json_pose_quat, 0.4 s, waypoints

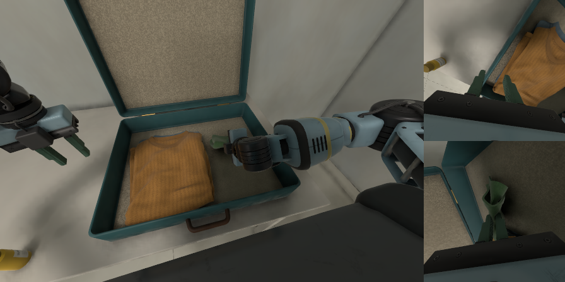R 516 -173 90, 74 -2 -67, -67 1 -74, 8. L 480 270 209, -1 1 -100, 30 -95 -1, 40. Base. Head -14 49. Camera 192 -19 502, 64 -16 -75, -25 -97 0
{"right": {"position": [0.516, -0.173, 0.090], "rotation": [0.281, -0.640, 0.652, -0.294], "gripper": 0.008}, "left": {"position": [0.480, 0.270, 0.209], "rotation": [0.003, -0.989, -0.151, 0.004], "gripper": 0.040}, "base": [0.000, 0.000, 0.000], "head": [-0.248, 0.850]}

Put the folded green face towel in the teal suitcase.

{"right": {"position": [0.444, -0.170, 0.060], "rotation": [0.127, -0.689, 0.699, -0.140], "gripper": 0.006}, "left": {"position": [0.480, 0.269, 0.209]}}
